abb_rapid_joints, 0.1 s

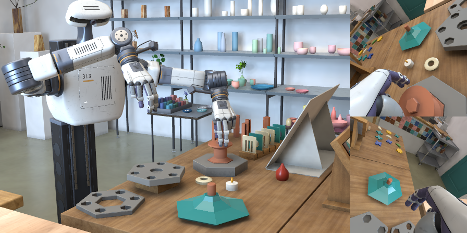R joints 101 31 -78 100 -113 94 -103, 590 -85 279, 2 8 -100, 98 -17 1, 64, tips 15 7 124, 24 86 126, 6 87 125, -10 40 66, -22 39 59. L joints 71 61 -68 107 74 -62 14, 570 240 113, 1 1 -100, -85 52 0, 96, tips 14 10 123, 23 -102 125, 6 -104 125, -10 -41 59, -21 -40 53. Torso joints 615. Base. Camera 1775 -895 547, -77 60 -21, 62 79 -2
T_ROB_R: MoveAbsJ [101.2,30.9,-77.5,99.6,-113.3,94.0,-103.3], vmax, fine, tool0;
T_ROB_R: g_MoveTo 64.2;
T_ROB_R: Set_thumb [15.3,7.3,124.4];
T_ROB_R: Set_index [23.7,86.3,125.6];
T_ROB_R: Set_middle [6.0,86.7,125.4];
T_ROB_R: Set_ring [-10.0,40.2,66.2];
T_ROB_R: Set_little [-21.5,39.1,59.5];
T_ROB_L: MoveAbsJ [71.3,60.5,-67.5,106.9,73.9,-62.5,13.9], vmax, fine, tool0;
T_ROB_L: g_MoveTo 96.0;
T_ROB_L: Set_thumb [14.4,9.9,123.3];
T_ROB_L: Set_index [23.5,-101.7,125.1];
T_ROB_L: Set_middle [6.0,-104.3,125.3];
T_ROB_L: Set_ring [-10.3,-40.6,59.0];
T_ROB_L: Set_little [-21.3,-39.7,52.9];
Set_torso [615.0];
Set_base [0.0,0.0,0.0];

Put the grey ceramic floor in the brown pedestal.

T_ROB_R: MoveAbsJ [97.6,33.6,-78.5,107.0,-116.9,95.1,-89.2], vmax, fine, tool0;
T_ROB_R: g_MoveTo 56.7;
T_ROB_R: Set_thumb [15.3,9.3,124.4];
T_ROB_R: Set_index [23.7,84.3,125.6];
T_ROB_R: Set_middle [6.0,84.3,125.4];
T_ROB_R: Set_ring [-10.4,40.2,65.7];
T_ROB_R: Set_little [-21.1,39.4,59.5];
T_ROB_L: MoveAbsJ [74.5,57.7,-65.6,104.4,78.6,-66.4,13.0], vmax, fine, tool0;
T_ROB_L: Set_thumb [15.4,10.9,123.3];
T_ROB_L: Set_index [24.0,-104.6,125.1];
T_ROB_L: Set_middle [5.9,-104.5,125.3];
T_ROB_L: Set_ring [-10.4,-40.4,62.1];
T_ROB_L: Set_little [-21.3,-40.6,56.9];
